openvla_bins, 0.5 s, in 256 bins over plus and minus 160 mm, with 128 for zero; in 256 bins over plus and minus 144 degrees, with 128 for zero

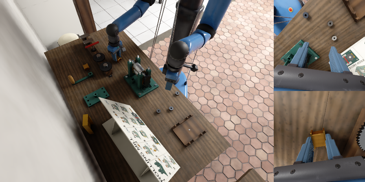R -139 -235 1146, 1 53 85, -60 68 -41, 32. L 166 -40 834, 1 53 85, -32 80 -50, 53. Base. Camera 880, -1 -53 -85

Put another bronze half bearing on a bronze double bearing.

167 130 51 127 115 106 2 128 128 128 128 128 128 143 128 128 128
